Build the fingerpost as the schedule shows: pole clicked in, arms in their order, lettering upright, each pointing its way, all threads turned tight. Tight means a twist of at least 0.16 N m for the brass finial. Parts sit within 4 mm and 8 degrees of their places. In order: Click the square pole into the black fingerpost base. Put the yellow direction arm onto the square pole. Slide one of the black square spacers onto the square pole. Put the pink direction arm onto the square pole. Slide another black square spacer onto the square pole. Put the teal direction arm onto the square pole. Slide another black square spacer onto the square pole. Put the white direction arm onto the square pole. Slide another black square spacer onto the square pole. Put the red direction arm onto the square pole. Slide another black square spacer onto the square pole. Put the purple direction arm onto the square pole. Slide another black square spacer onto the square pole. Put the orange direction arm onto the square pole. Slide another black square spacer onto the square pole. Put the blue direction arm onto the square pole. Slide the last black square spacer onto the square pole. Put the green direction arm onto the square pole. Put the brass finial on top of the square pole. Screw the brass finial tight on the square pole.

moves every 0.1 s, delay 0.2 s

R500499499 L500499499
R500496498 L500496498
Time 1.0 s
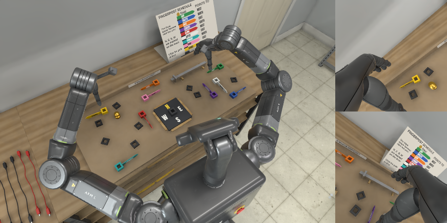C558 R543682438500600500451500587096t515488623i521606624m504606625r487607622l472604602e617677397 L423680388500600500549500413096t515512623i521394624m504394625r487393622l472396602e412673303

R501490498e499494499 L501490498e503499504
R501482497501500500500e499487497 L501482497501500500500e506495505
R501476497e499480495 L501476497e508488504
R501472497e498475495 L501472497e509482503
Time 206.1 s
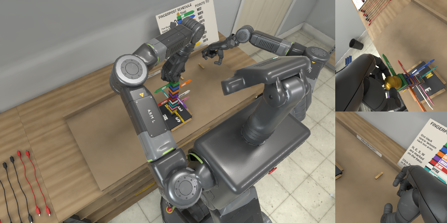C558 R558705457482595475419500559026t516519606i516575608m506543574r490540566l479539560e649657410 L508672401523597504585477548012t518473606i518435607m507456570r491460562l479461557e471613351

L499499499500555500500i501505498m500500497l500500498
L499500499500557500500t500495498i501507498m500500497r500499497l500500498
L499500500500557500500t499494497i501508496m500500497l500499498
L499500500500557500500t500493497i502510496m500499498r500499498l500499498
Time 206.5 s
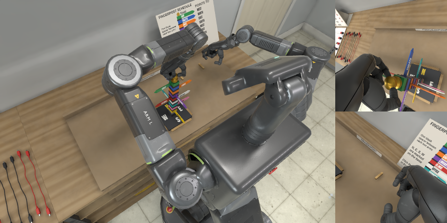C558 R558705457482595475419500559026t516519606i516575608m506543574r490540566l479539560e649657409 L508672401521597489596477482013t518473607i517434608m507456566r490460559l479460554e467609347

L500500500500558500500t500491496m500499498r499499499
L500500499501558500500t500493497m500499499r499499499
L500500500501557500500t500491497l500499499
L500500500500557500500t500490496i502511495r500498499e478518487
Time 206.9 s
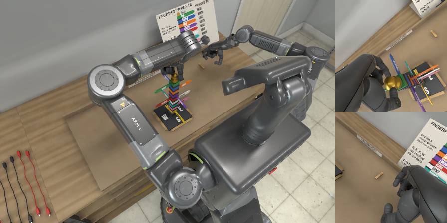C558 R558705457482595475419500559026t516519606i516575608m506543574r490540566l479539560e649657409 L507672401506597477552477418013t518473606i518435608m507455563r490459557l478459552e457613341

L500500499500557500500i502512495
L500500499500557500500
L500500499500557500500
L501500499500557499500
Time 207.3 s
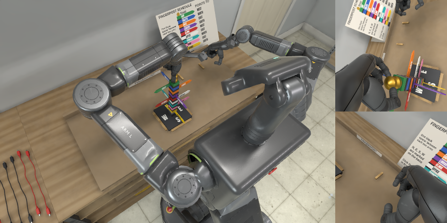C558 R558705457482595475419500559026t516519606i516575608m506543574r490540566l479539560e649657409 L507672401487597480477478405013t518473606i518435608m507455563r490457556l478458551e448620336

L501500499500558500500e502522509
L501500499500558500500
L501500498499558500500
Re500499500 L500500498499558500500e517509519
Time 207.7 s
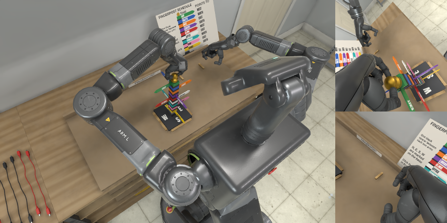C558 R558705457482595475419500559026t516519606i516575608m506543574r490540566l479539560e649657409 L506672402477597496416478451013t518473606i518435608m507455563r490457556l478458551e445630337

L500500498499558500500
L500500498500558501500e523502521
L500500498500554500500
Re500500500 L500500498499548501500e523494517
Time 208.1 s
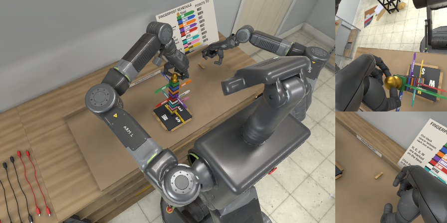C558 R558705458482595475419500559026t516519606i516575608m506543574r490540566l479539560e649657409 L507672402481597514406478527012t518473606i518435608m507455563r490457556l478458551e451635344

L500500498499534501500e518488512
L500499498499517501500
hold
hold
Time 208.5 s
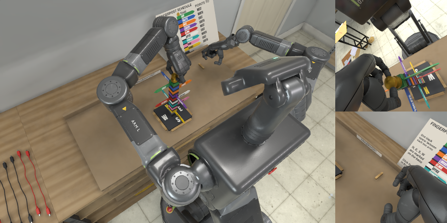C558 R558706457482595475419500559026t516519606i516575608m506543574r490540566l479539560e649657410 L508672402492597522437478574012t519473606i518435608m507455563r490457556l478458551e458634350

hold
Lt499492497i501509496
L500498499t500497499i501503499
Lt500501500i500499500
L500499499500498500500t500502500i500499500
L500499499500485500500t500503500i500499500
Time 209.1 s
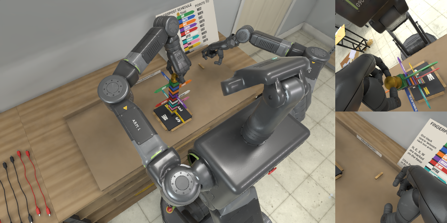C558 R558705457482595475419500559026t516519606i516575608m506543574r490540566l479539560e649657410 L507672402491597522438478575013t518473607i518434608m507455563r490457556l478458551e459633350

L500499499500469500500i500499500e488497491
L499499499500455500500t499506500i499494499m500500502r500501501l500501501
L498499499501447500500t498504499i498493499m500501506r500500503l500500503
L498500499501443500500t498503500i499496500r500501505l500501503e478491478
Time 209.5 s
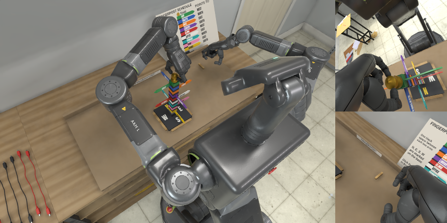C558 R558705458482595475419500559026t516519606i516575608m506543574r490540566l479539560e649657409 L508672403487597519424478561017t519475607i518432608m507455563r490457556l478458551e457633348

L499499499500443500500t499500500m500500506r500503505l501502506
L499498498500443499500m500500506r500502506l501502503e487478480
L499498498501442499500r500500503l500500503
L499499498501443499500r500499503l500500502
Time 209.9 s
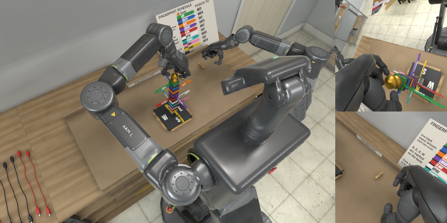C558 R558705457482595475419500559026t516519606i516575608m506543574r490540566l479539560e649657409 L506672402476597505403477491023t517480606i517427608m507456569r490458561l478459555e448629340

L499499498500443499500r500500502
L499499498500443500500e511467495
L499499499500442500500l501500501
L500499498501442500500e523467503
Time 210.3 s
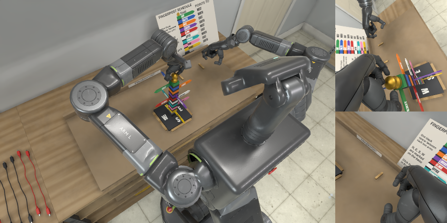C558 R558705457482595475419500559026t516519606i516575608m506543574r490540566l479539560e649657409 L506672402481597486440477423023t517479606i517427608m507456574r490459565l478460558e446619334

L499499498501442500500l501501501
L499499498500442500500
L499499498500443500500m500500501e532480513
L499499497500443500500
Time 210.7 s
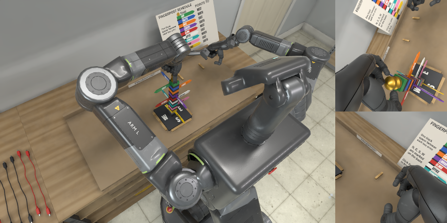C558 R558706458482595475419500559026t516519606i516575608m506543574r490540566l479539560e649657410 L507672401496597477515478404022t517479606i517427608m507456574r490459566l479461559e454606334

L500499497500442500500
L501499497500442500500e531493516
L501499498500443500500e525502518
L501499498500443500500e510522522
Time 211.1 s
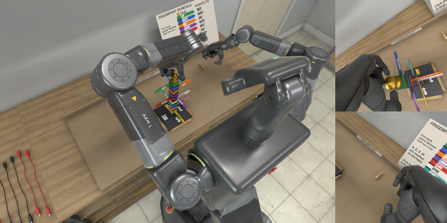C558 R558705458482595475419500559026t516519606i516575608m506543574r490540566l479539560e649657410 L507672401515597482580477444022t517479606i517427608m507456574r490460566l479461560e466600339

L500500498500444500500e498540525
L499500498500449500500e497537520
L499500498500458500500
L500499498500475500500
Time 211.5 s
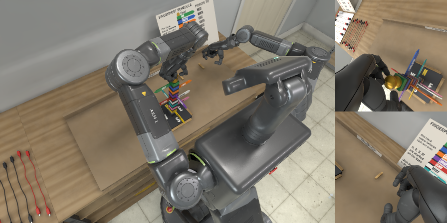C558 R558705457482595475419500559026t516519606i516575608m506543574r490540566l479539560e649657410 L508672401523597498596477519022t517479606i517427608m507456575r490460566l479461560e471607347

L501499498
hold
hold
hold
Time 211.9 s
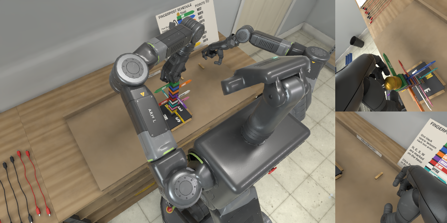C558 R558705458482595475419500559026t516519606i516575608m506543574r490540566l479539560e649657409 L508672401522597507581478555022t517479606i517427608m507456575r490460566l479461560e471612350

Lt500495500i500505500
hold
Li500505500
Li500505500
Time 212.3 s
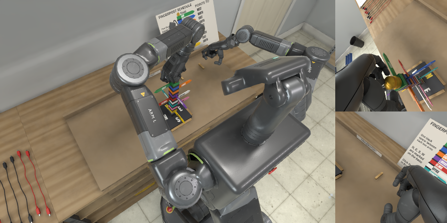C558 R558705458482595475419500559026t516519606i516575608m506543574r490540566l479539560e649657410 L508672401522597507581478554021t517478606i517428608m507456575r490460566l479461560e471612350

Lt500499500i500505500
Lt500501500i501502499
Lt500496498i501506497m500500497r500500498l500499498
L500499499t501491496i502509495r500500497l500500497
L500499499500508500500t501490496i502510495m500500497
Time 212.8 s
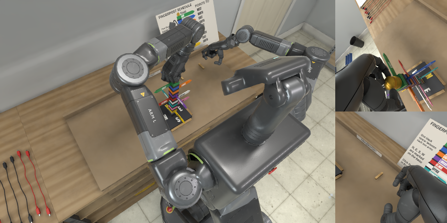C558 R558705457482595475419500559026t516519606i516575608m506543574r490540566l479539560e649657410 L508672401522597507581477554015t517475607i517434608m507456574r490460566l479461560e471612350

L499499499500523500500t501489496i502512495m500500497r500500497l501500497
L499498499500539499500m500500497r500500497e495491493
L498498499500550499500m500500497l501499498e493485488
L498499500500555500500m500500497r500500497l500500498
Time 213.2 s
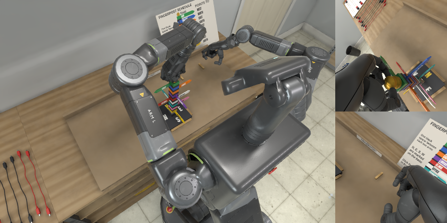C558 R558705458482595475419500559026t516519606i516575608m506543574r490540566l479539560e649657410 L508672401524597502590477536012t517473606i518435607m507456570r490460562l479461556e471612350

L499499500501557500500m500500497l500500498e482497487
L499499500501558500500
L499499500500558500500m500500497r500499498l500499498
L499499500500557500500
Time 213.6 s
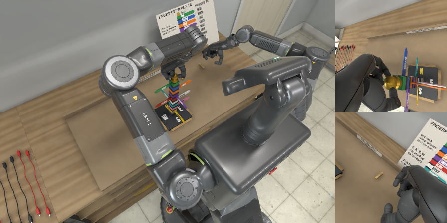C558 R558705457482595475419500559026t516519606i516575608m506543574r490540566l479539560e649657410 L508672401519597485590477463012t517473606i517435608m507456566r490460559l479461553e465608345

L500499500500557500500
L500500500501557500500m500499498r499499499l500499499
L500499500500557500500
L500499500500558500500e481522491
